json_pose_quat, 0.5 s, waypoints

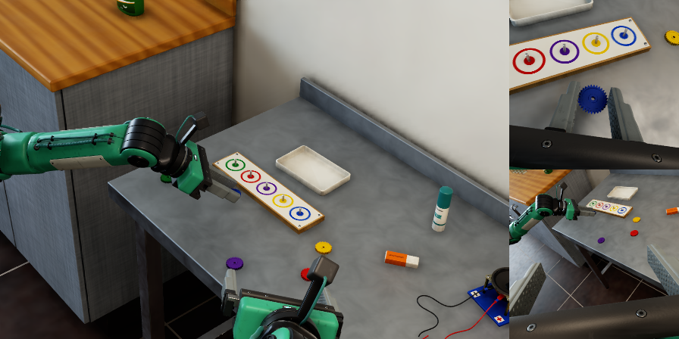R 591 -51 334, -12 92 -37, 98 5 -20, 110. L 481 482 55, 76 21 -62, 26 -97 -1, 31. Camera 599 -798 1093, -5 79 -61, 100 8 3
{"right": {"position": [0.591, -0.051, 0.334], "rotation": [0.458, -0.611, -0.560, -0.320], "gripper": 0.110}, "left": {"position": [0.481, 0.482, 0.055], "rotation": [0.061, -0.893, -0.115, -0.432], "gripper": 0.031}}

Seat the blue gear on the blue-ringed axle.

{"right": {"position": [0.591, -0.050, 0.334], "rotation": [0.459, -0.611, -0.560, -0.321]}, "left": {"position": [0.591, 0.473, 0.063], "rotation": [0.033, -0.897, -0.065, -0.436], "gripper": 0.022}}
